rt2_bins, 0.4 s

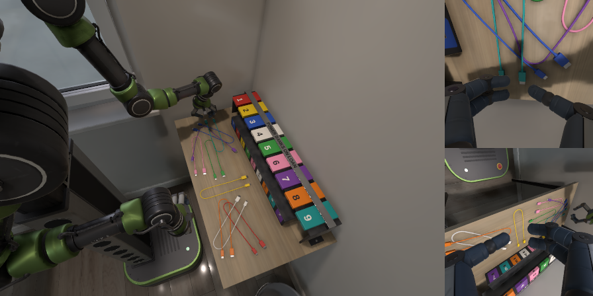R 231 -156 176, 24 53 -81, 0 84 54, 25, tips 0 -22 130, 12 21 130, -12 21 130. L 447 355 58, 15 4 -99, -98 14 -15, 25, tips 0 22 129, 12 -21 130, -12 -21 130. Base. Camera 260 -436 910, 20 54 -82, 95 -33 1

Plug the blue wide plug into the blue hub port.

0 128 128 128 128 128 128 203 128 128 128 128 128 128 128 128 128 128 129 123 127 134 130 204 128 128 128 128 128 128 128 128 128 128 128 128
